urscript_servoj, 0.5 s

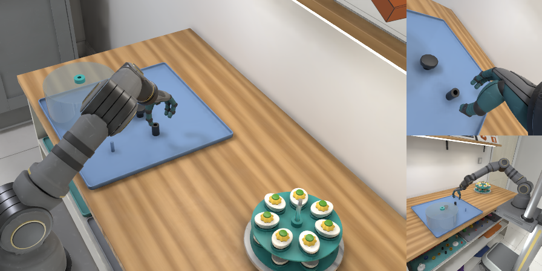R joints -5 52 50 87 -85 44 79, 512 342 77, -2 4 -100, 97 23 -1, 48, tips 13 9 104, 20 70 105, 5 69 105. Torso joints 588. Base. Camera 12 -769 1021, 38 67 -64, 87 -50 0
servoj([-0.0925, 0.9157, 0.8758, 1.5165, -1.4782, 0.7638, 1.3848])
rq_move(104)
set_thumb([0.013, 0.009, 0.104])
set_index([0.020, 0.070, 0.105])
set_middle([0.005, 0.069, 0.105])
set_torso([0.588])
set_base([0.000, 0.000, 0.0000])

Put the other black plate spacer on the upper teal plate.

servoj([-0.2030, 0.9851, 0.8280, 1.4429, -1.5299, 0.7982, 1.4003])
rq_move(103)
set_thumb([0.012, 0.010, 0.104])
set_index([0.020, 0.069, 0.105])
set_middle([0.006, 0.069, 0.105])
set_base([0.000, 0.000, 0.0001])
